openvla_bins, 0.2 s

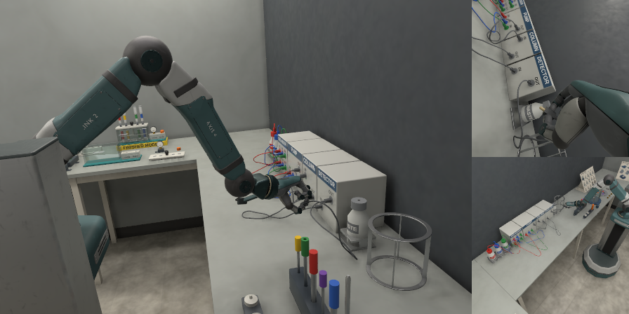R 206 141 926, 67 72 18, 57 -65 50, 2, tips 19 34 106, 19 57 107, 6 45 62. Base. Camera 588, -8 -95 -30

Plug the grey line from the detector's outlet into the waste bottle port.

147 118 130 114 128 105 0 128 128 128 128 129 129 128 128 128 128 128 128
